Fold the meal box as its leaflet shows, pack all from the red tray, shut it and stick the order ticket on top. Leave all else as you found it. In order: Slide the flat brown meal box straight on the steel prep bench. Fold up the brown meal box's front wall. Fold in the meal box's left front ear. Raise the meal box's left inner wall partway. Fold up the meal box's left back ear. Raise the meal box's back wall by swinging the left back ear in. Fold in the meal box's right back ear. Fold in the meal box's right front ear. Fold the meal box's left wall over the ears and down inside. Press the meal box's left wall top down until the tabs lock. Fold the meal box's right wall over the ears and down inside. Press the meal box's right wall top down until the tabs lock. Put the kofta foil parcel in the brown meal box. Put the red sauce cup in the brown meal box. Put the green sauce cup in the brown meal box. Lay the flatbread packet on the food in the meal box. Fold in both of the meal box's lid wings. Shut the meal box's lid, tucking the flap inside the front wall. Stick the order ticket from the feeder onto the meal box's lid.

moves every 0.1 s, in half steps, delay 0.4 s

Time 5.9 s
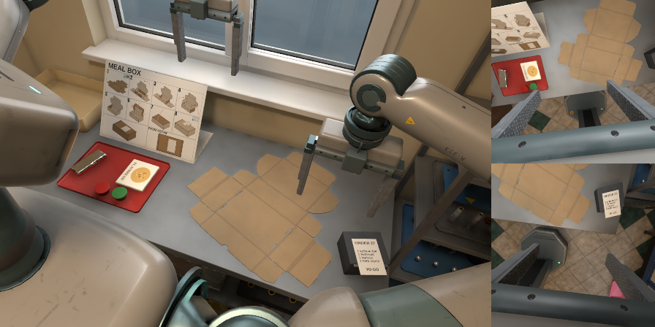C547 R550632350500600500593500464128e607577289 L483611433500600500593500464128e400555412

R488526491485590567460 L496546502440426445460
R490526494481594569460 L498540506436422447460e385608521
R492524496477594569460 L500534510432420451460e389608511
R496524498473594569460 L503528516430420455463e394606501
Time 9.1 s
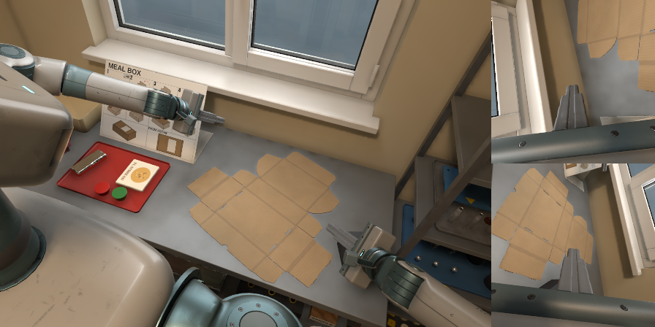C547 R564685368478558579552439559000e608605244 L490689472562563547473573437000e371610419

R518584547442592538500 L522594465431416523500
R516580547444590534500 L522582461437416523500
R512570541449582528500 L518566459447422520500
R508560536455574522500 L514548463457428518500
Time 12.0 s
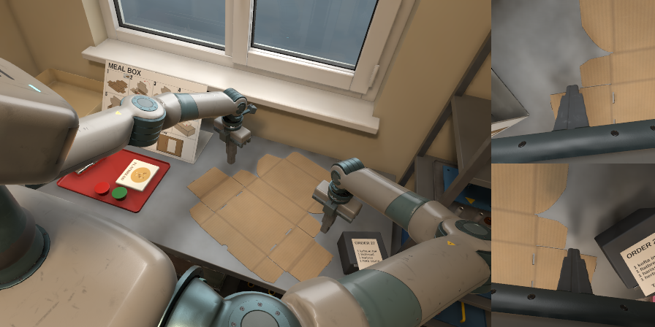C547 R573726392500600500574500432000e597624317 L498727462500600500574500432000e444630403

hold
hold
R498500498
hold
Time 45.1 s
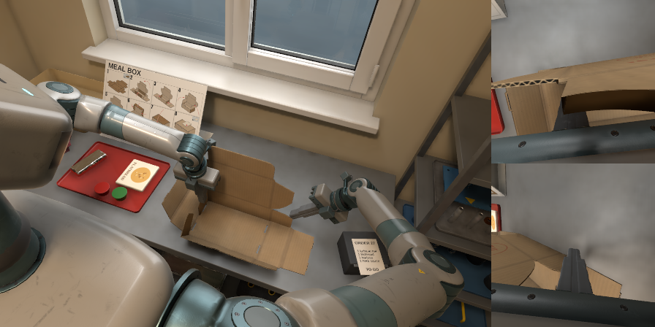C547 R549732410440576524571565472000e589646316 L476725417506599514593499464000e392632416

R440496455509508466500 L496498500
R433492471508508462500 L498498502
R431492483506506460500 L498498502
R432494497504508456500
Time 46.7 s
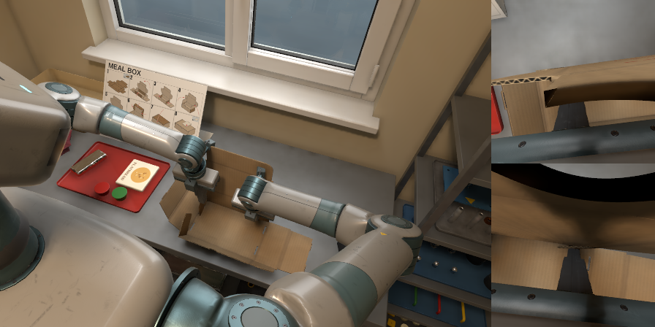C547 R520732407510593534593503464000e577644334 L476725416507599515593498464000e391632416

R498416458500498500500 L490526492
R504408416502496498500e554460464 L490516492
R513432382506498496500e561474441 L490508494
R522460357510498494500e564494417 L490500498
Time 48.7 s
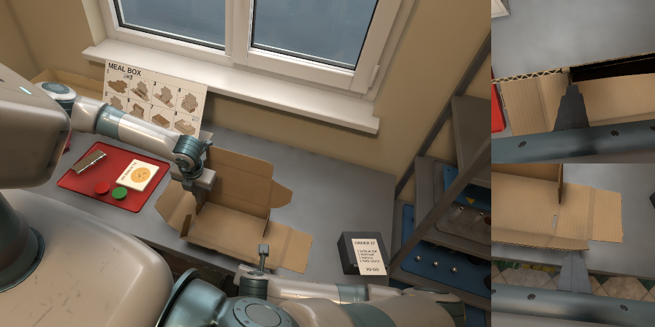C547 R527736361519583552594500466000e591653302 L474725416507599515593499464000e389632416

R477466573504500500500e479486559
R455470562518500493500e466514555
R440474547528500489500e454538548
R427482529532500489500e446556540
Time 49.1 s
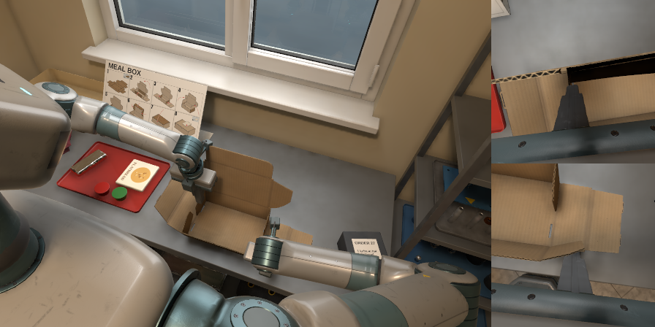C547 R531733368513592536594500466000e594642309 L474725416507599515593499464000e389632416

R419490514532500489500e440566535
R418502498526500491500
R423512487520500493500
R435522475
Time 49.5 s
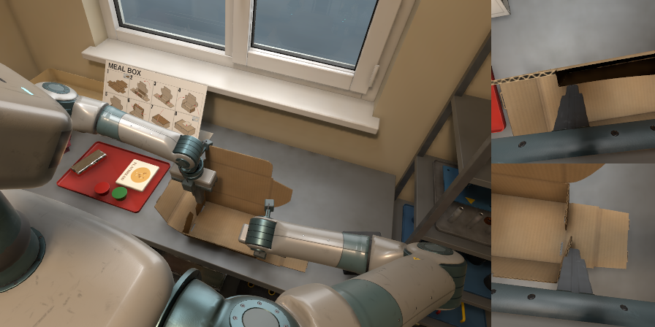C547 R526728378515590541594500466000e590643318 L474725416507599515593499464000e389632416

R449524474
R469518481
R485504487
R503464484496500502500e514480505
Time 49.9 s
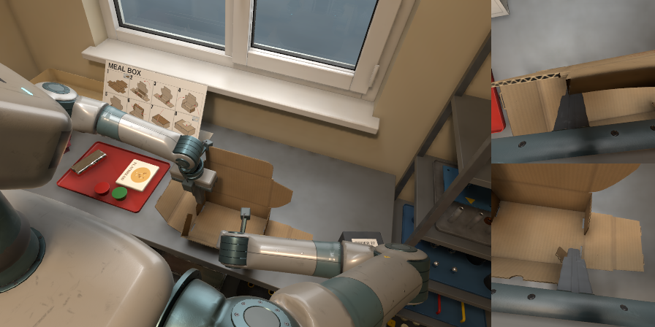C547 R514728379519582554594500466000e580653323 L474725416507599515593499464000e389632416

R517426481490500506500e534450505
R536412490475500511500e560414505
R550422502459498518500e572392499
R559444519443498526500e573402483
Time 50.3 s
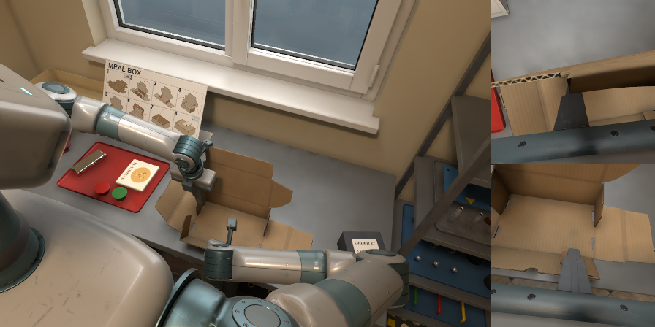C547 R508731376520580556594500466000e575660323 L474725416507599515593499464000e389632416

R563462527435498531500e557432470
R549482526445500530500e535462474
R531498519461500522500
R516506511479500513500
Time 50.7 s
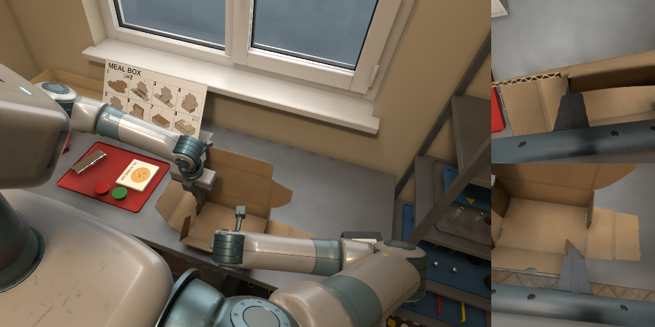C547 R512720374516587547594501466000e582649324 L474725416507599515593499464000e389632416

hold
hold
hold
hold
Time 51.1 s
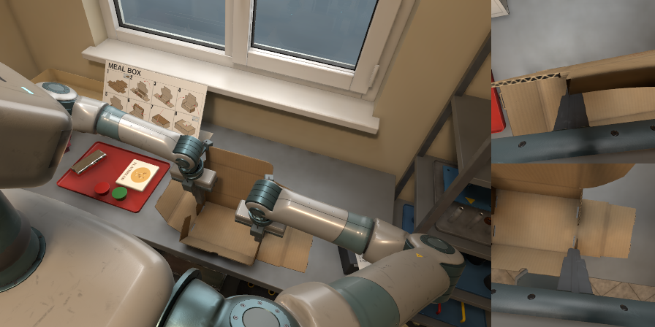C547 R521716378502598518594504466000e590641320 L474725416507599514593499464000e389632416

R496498490502498500500
R495500482506496498500
R495506482
R496514492
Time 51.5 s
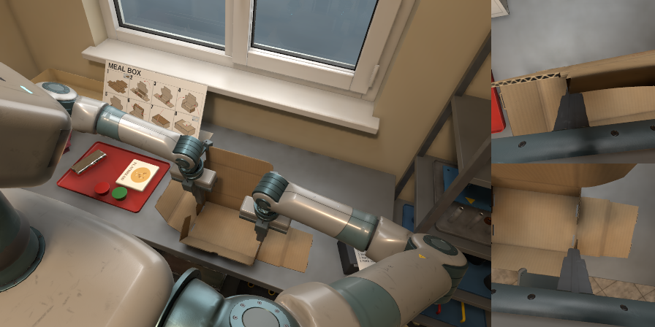C547 R522717378500599514594505466000e590640320 L474725416507599515593499464000e389632416

R503516514496498502500
R508518534490498504500
R514520549488500503500
R516526553488500503500
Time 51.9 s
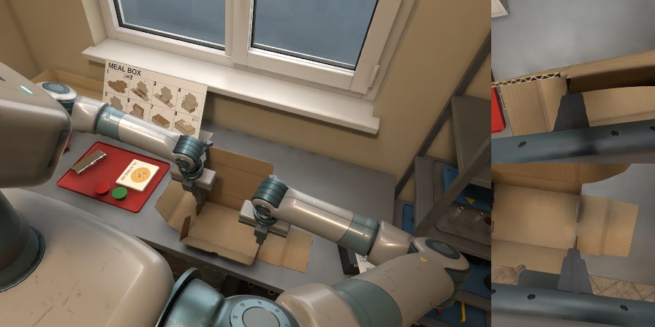C547 R521717376500599517594505468000e591641318 L474725416507599515593499464000e389632416

R516534551490500504500
R516542547
R514542541
R511540532
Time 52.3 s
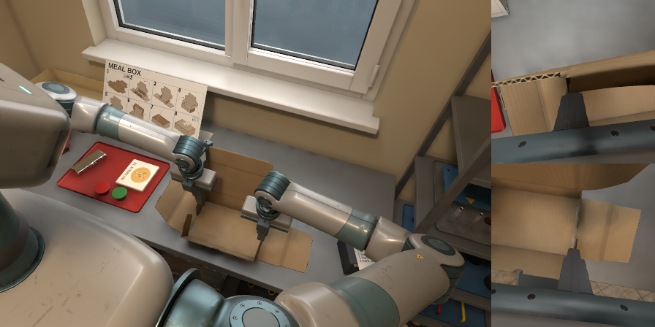C547 R523720381499599512595505468000e589641320 L474725416507599515593499464000e389632416

R507538520
R503534512 L492520494
R502528504 L491482488496498502500e500484506
R502528502e494508504 L489440481494496504500
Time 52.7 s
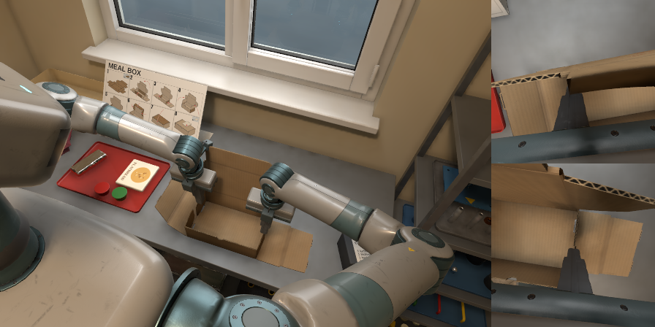C547 R526724390497600509595505468000e586642324 L474725416507599514593499464000e389632416

L487400481494494504500
L479380485494492500500
L446404496488494491500
L411436510481498483500
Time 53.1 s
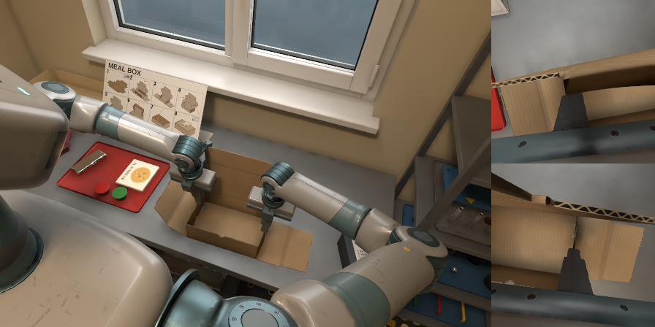C547 R526726392497600509595506468000e585643325 L473724415506599514593499464000e389632416

L381466523475500477500
L369482528473502471500e300484451
L367496530474502465500e303486435
L377512529474502461500
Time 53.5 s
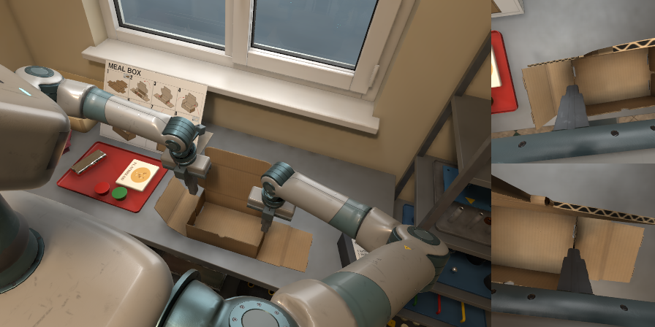C547 R526726392497600509595506468000e585642326 L468707413508599510595496468000e384623418

L401546524474502453500
L431582519476502447500
L476606509484500453500
L516614501492498466500
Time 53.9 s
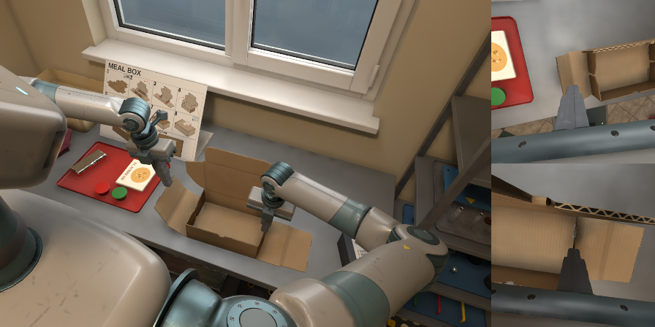C547 R526726392497600509595506468000e585642326 L448705417524597495592476468000e354620412

L538602492495498480500
L543582488499498488500
L530552489
hold
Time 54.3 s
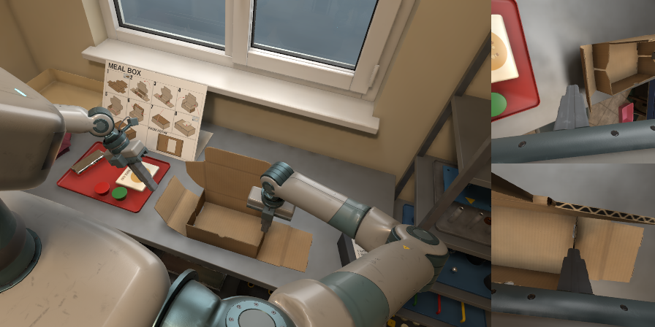C547 R526726392497600509595505468000e585642326 L438717419548586483582449472000e334626400

hold
L502502500500500500500
L502500500
hold
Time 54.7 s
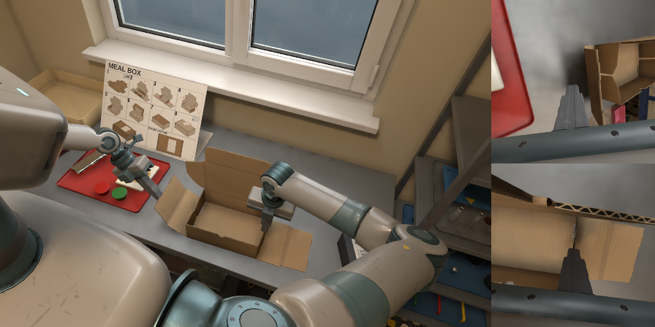C547 R526726392497600509595505468000e585642326 L444729418554582482578443474000e338636399

L508496496500500500540
L537472484500498500540e515488515
L569450469500498500540e531482525
L594450462500498500514e549488532
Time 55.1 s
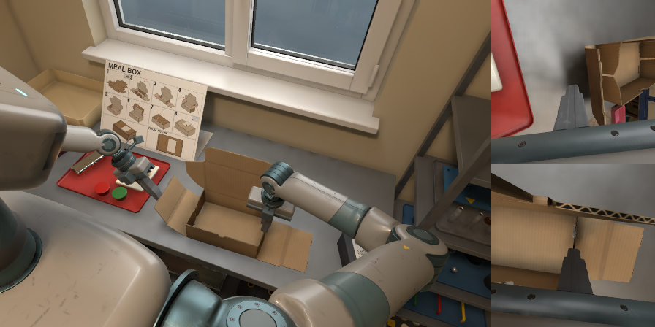C547 R526726392497600509595505468000e585642326 L444730418554582482578443474000e338637398

L602464462e565500535
L598478466
L591486470
L583494472500500504500
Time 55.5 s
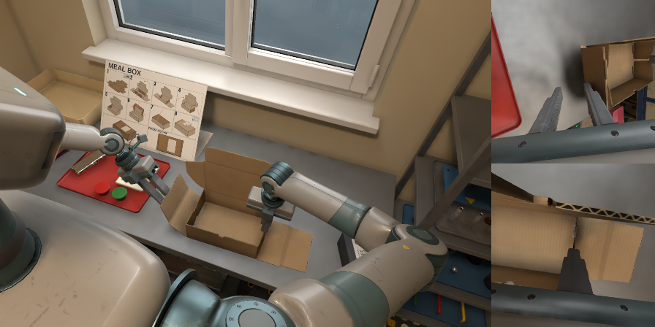C547 R526726392497600509595505468000e585642326 L450726415555582483578443474048e340636400

L573504475502500510500
L555518482507500522500
L537530488512500537500
L522534493514500545500
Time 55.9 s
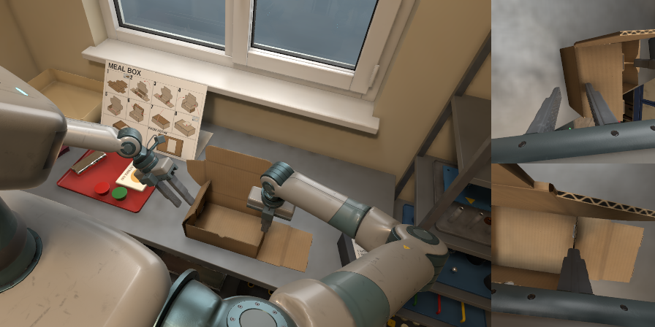C547 R526726392497600509595505468000e585642326 L465722410554582483578443475047e350636405

L512532497516500549500
L506530500516500551500e617482529
L502530500516500551500
L498534502516500551500
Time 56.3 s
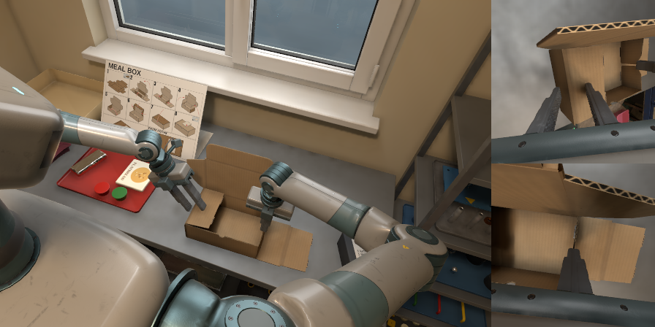C547 R526726392497600509595506468000e585642326 L473724407543589486585454473047e362637409

L492538504516500549500
L484544507512500537500
L476544509
L478534509
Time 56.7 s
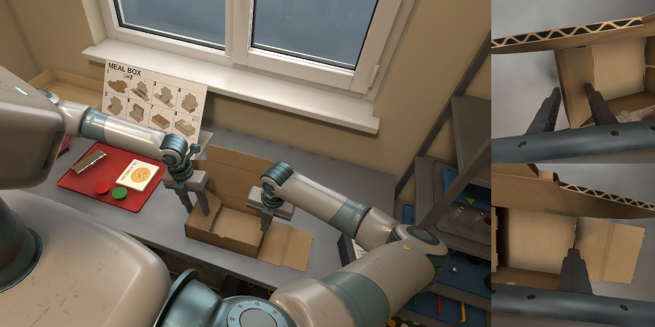C547 R526726392497600509595506468000e585642326 L474729407519598494593480470048e379635414

hold
hold
hold
hold
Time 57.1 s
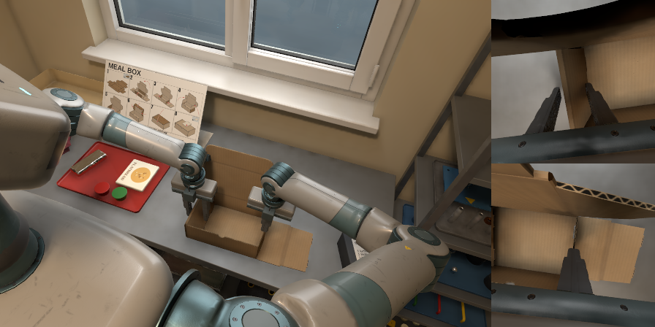C547 R526726392497599510595506468000e585642326 L472735408501600500595499470048e393636415

L498502500
L498502500500500502460
L494504502504500510460
L492508502505500518463
L494506504505500516500
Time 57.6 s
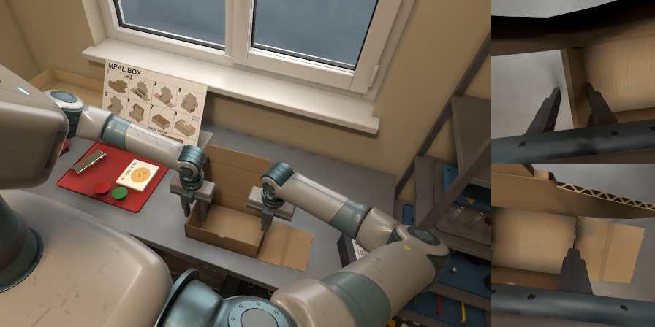C547 R526726392497599510595506468000e585642325 L471736408500600500595500470048e392637414

hold
hold
R500520496
R494484494494498496500
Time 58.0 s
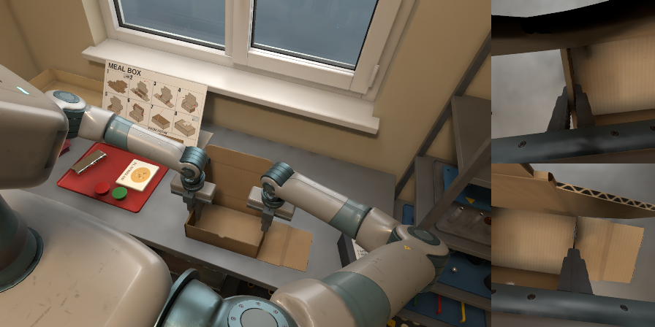C547 R526726392497599510595506468000e585642325 L470737408497600501595503470010e394637414

R482444489496498492500
R451424480519498489500 L494504502
R421422471547498488500e504500494
R400442462567500489500e497528484
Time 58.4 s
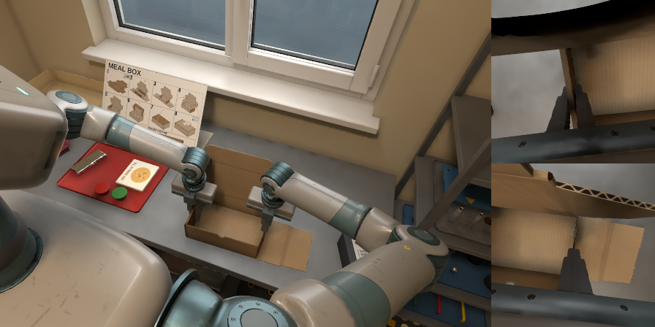C547 R526726392497599510595506468000e585642326 L470737408496600502595505470010e395637414

R390454459576500493500e479558481
R379462469576500495500e452586494
R369470484570500497500e419604510
R356480504558500497500e388608535
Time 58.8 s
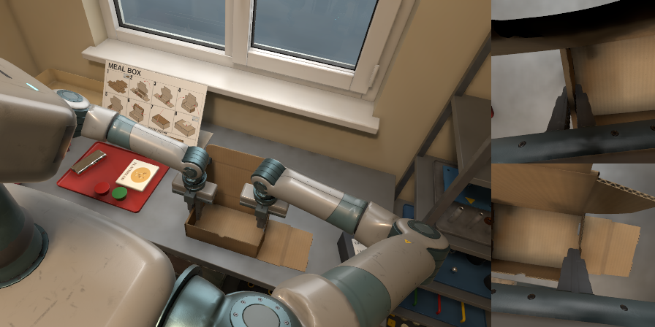C547 R521718390503599517595503469000e585640327 L470737409496600502595504469010e395636414

R345490523544500496500e363598556
R344500539534500495500e351582566
R350508549528502495500e351568564
R380518553520502497500e378546551
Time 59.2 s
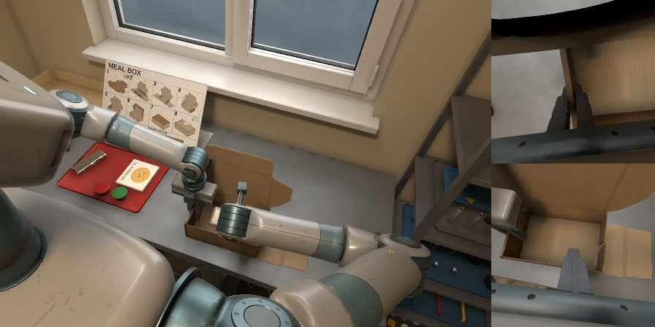C547 R503712385507584554596510472000e579652326 L470737408496600502595505469010e395637414

R418526550514500499500
R456524540
R481518523
hold
